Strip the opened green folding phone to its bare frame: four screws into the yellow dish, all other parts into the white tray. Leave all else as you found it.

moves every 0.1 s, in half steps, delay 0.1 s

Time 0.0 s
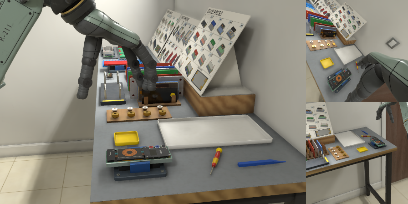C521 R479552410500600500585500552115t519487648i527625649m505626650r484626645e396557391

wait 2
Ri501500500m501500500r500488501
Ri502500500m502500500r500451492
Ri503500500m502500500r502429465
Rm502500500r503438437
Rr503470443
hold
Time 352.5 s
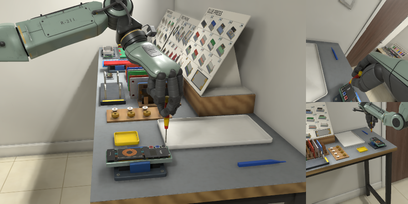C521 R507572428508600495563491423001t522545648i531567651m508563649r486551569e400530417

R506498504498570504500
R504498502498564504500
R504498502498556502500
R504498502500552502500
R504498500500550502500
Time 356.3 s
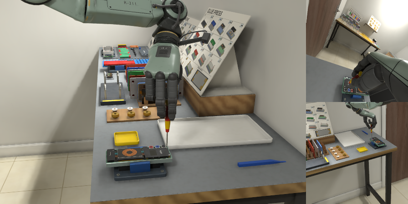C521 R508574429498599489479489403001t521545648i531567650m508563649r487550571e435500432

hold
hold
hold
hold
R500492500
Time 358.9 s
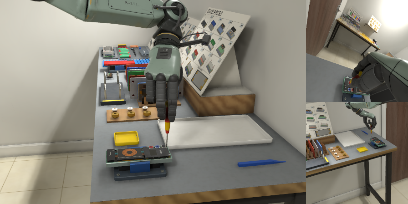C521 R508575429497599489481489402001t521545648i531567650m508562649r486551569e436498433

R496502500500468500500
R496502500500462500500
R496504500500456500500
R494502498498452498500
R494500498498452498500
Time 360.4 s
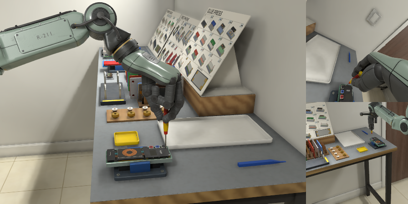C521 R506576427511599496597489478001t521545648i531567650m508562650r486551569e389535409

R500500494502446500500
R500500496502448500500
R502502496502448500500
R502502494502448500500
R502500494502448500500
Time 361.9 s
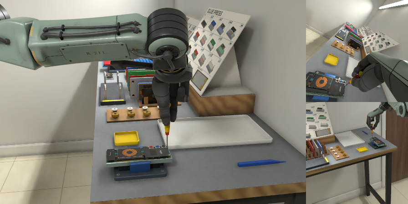C521 R508576425503599512513488598001t522545648i531567650m508562649r486551569e420520395

R504500500500452502500
R504500500500460500500
R502500500500466500500
R500498500500472502500
hold
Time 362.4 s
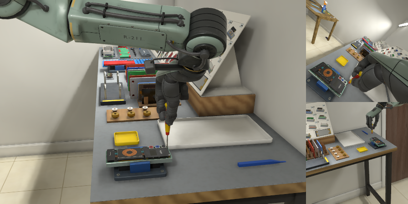C521 R508576425498599512473488596001t522545648i531567650m508562649r486551569e439503395

R502496502498500500500t501505499m500501500
R500492500498510500500t500503499i499494498r500499501
R498488500500520500500r500499502
R496490500500532500500t500504499
R496494500500538500500t501505499
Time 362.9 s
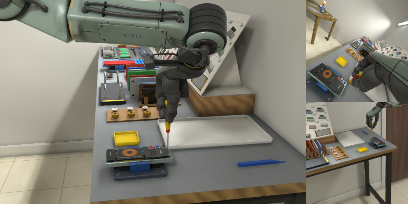C521 R508574425498599511480488597001t521544648i531566650m507562649r487550570e438504395

R496498500500542500500
R496498500500544500500t501506499i498494498m501500500r500500499
R496496500500548498500
R494496502502556498500r500501499
R494496502502564500500m500499500r500501499
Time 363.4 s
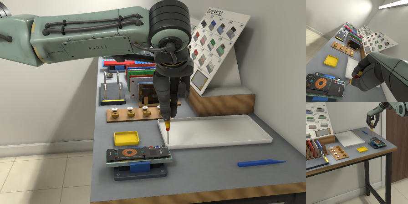C521 R508573425503599511523489597001t521545649i531567650m508563649r487550570e421520395

R494496502500566500500
R494498504500564498500
R496500504498562498500
R496500506498562500500
R498500504500562500500
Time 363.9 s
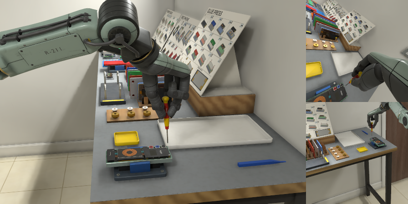C521 R507572426509599508575489565001t521545649i531567650m508562650r487551569e399532399

R498502504500558498500
R498502506498554498500
R500500506498552498500
R500502504498554500500
R500502504498554500500
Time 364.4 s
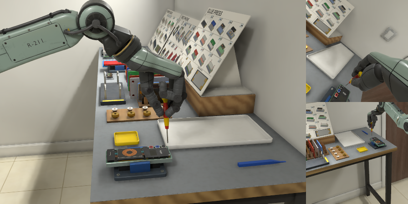C521 R506572427512599503598488517001t521545649i531567650m508562650r487551569e388535403

R500502506498554500500
R500500506498554500500
R502500506498556500500
R502500506498560500500
R502502506498564502500
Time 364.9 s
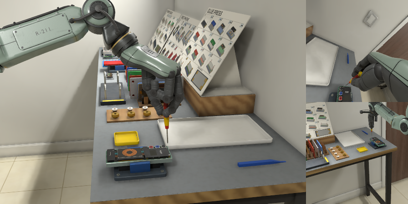C521 R506572428512599497593488465001t521545649i531567650m508562650r487551569e389535409

R504500506498564502500
R506500504498566502500
R506500504498568502500
R504500504498570502500
R504500504498570502500
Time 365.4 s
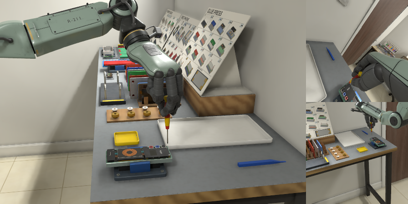C521 R507572428507599491554488417001t521545649i531567650m508562650r487551569e403528419

R506498504500560504500
R504498502500552504500
R504498500500548502500
R504498500500546502500
R502500500500544502500
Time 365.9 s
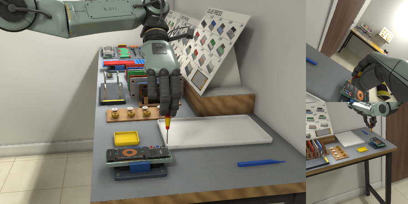C521 R508572429501599488504488401001t521545649i531567650m508562650r487551569e422513429

R502502500500538502500
R502502500500528502500
hold
hold
hold
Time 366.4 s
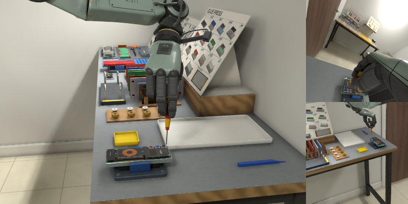C521 R508573429497599488479488403001t521545649i531567650m508562650r487551569e436498433

Rt502506498
hold
Rt501505498i499494498m500501500
R500502500502500498500t500504499r500499501
R500504498506500494500
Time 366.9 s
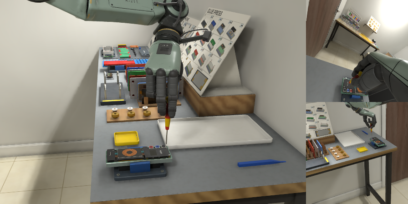C521 R508573429497599488479488403001t522545649i531567650m508562649r487551569e436499433

R498506496506500494500r500499502
R498508498
R500510500
R502508500
R500506500
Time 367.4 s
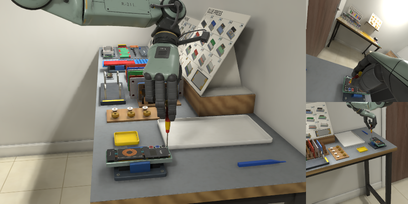C521 R508575429500600492479492403001t521544649i531567650m508563649r487550571e433502431

hold
hold
hold
hold
R500492500
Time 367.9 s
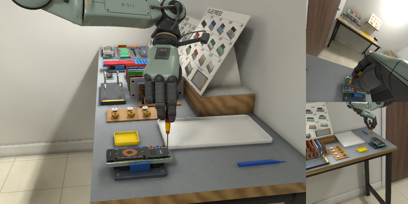C521 R508575428500600492479492403001t521545649i531567650m508563649r487550571e433502431

R500484500
R500484500
R500492500
hold
hold
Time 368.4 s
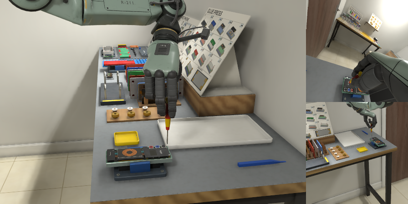C521 R508573428500600491479492403001t521545649i531567650m508563649r487550571e433503431

hold
R500504502
R500510502
R500512502
R500510500
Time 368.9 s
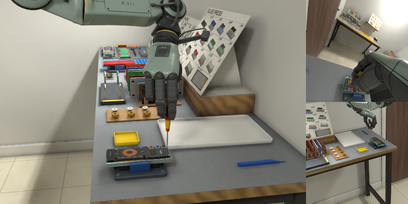C521 R508574429500600491479492403001t521545649i531567650m508563649r487550571e433502431

hold
hold
hold
R498492500
R500484500
R500486500
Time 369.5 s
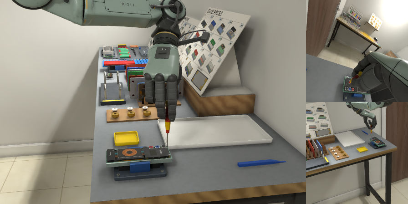C521 R508574429500600491479492403001t521545649i531567650m508563649r487550571e433502431

R500492500
hold
hold
hold
R500506500498500502500
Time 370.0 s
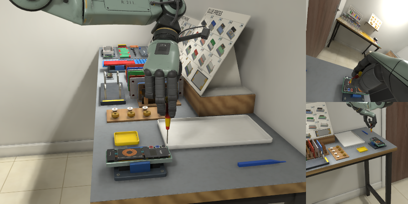C521 R508573429500600491479492403001t521545649i531567650m508563649r487550571e433503431

R500512500
R500512500
R500510500
R500506500
hold
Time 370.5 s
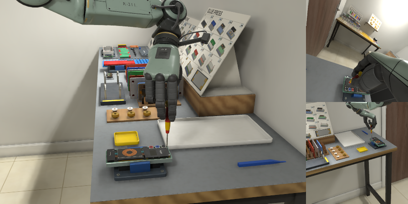C521 R508575429499600490479491403001t521545649i531567650m508563649r487550571e434501432

hold
R500492500
R500484500
R500486500
R500494500
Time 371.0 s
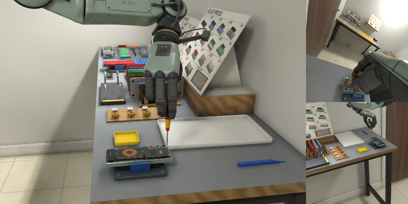C521 R508573429499600491479491403001t521544649i531567650m508563649r487550571e433502432

hold
R500498500
hold
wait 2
R498508500
R498514500
